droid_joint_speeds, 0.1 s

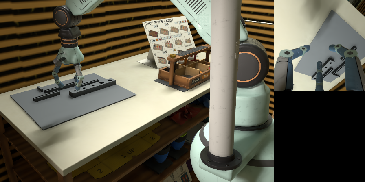R joints -23 34 86 -5 50 25, 514 220 143, 5 1 -100, 100 1 5, 60, tips 0 -38 147, 33 19 147, -33 19 147. Torso joints 271. Base. Camera -281 665 527, 64 -64 -43, -70 -71 2

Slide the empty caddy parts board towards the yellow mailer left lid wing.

[-0.37, -0.27, 0.50, -0.10, -0.20, 0.45, 0.58, 0.000, 0.000, 0.000, 0.000, 0.000, 0.000, 0.000, 0.000, 0.000, 0.000, 0.000, 0.000, 0.00]
